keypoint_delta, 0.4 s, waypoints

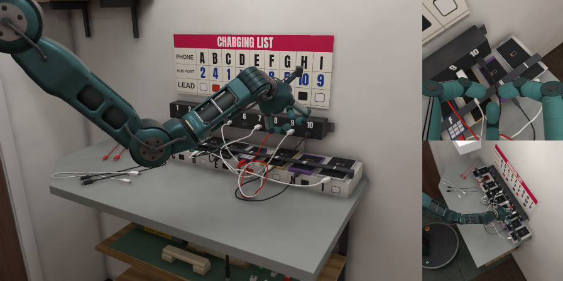R 217 309 1013, 55 75 37, -4 46 -88, 21, tips 0 -19 136, 16 9 136, -17 10 136. Base. Camera 491, -1 33 95, 100 3 0

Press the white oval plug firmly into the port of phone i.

R545499447507506485465520498t500500500i500500500m499500500 B500500500
